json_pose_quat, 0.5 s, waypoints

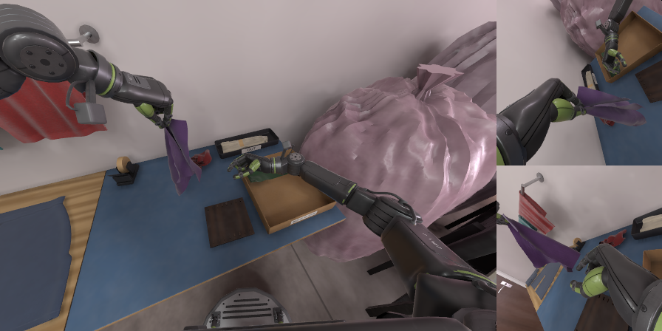R 496 29 980, -52 84 -16, 85 53 -1, 12, tips 15 28 125, 15 66 126, 6 44 74, -10 40 66, -22 39 59. L 485 197 1193, 35 20 -92, -52 85 -2, 0, tips 16 -44 125, 16 -54 126, 6 -45 63, -10 -43 56, -22 -42 50. Base. Head -3 46. Camera 104 -3 1423, 69 -4 -72, -5 -100 0
{"right": {"position": [0.496, 0.029, 0.980], "rotation": [0.566, -0.374, -0.665, -0.312], "gripper": 0.012, "thumb": [0.015, 0.028, 0.125], "index": [0.015, 0.066, 0.126], "middle": [0.006, 0.044, 0.074], "ring": [-0.010, 0.040, 0.066], "little": [-0.022, 0.039, 0.059]}, "left": {"position": [0.485, 0.197, 1.193], "rotation": [0.199, -0.269, 0.941, 0.047], "gripper": 0.000, "thumb": [0.016, -0.044, 0.125], "index": [0.016, -0.054, 0.126], "middle": [0.006, -0.045, 0.063], "ring": [-0.010, -0.043, 0.056], "little": [-0.022, -0.042, 0.050]}, "base": [0.000, 0.000, 0.000], "head": [-0.050, 0.804]}

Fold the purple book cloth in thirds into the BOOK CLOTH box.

{"right": {"thumb": [0.015, 0.028, 0.124], "index": [0.015, 0.067, 0.125], "middle": [0.006, 0.043, 0.074], "little": [-0.021, 0.039, 0.059]}, "left": {"position": [0.484, 0.200, 1.193], "rotation": [0.178, -0.424, 0.885, 0.069], "thumb": [0.017, -0.066, 0.117], "index": [0.020, -0.033, 0.118], "little": [-0.021, -0.041, 0.051]}, "head": [-0.052, 0.804]}
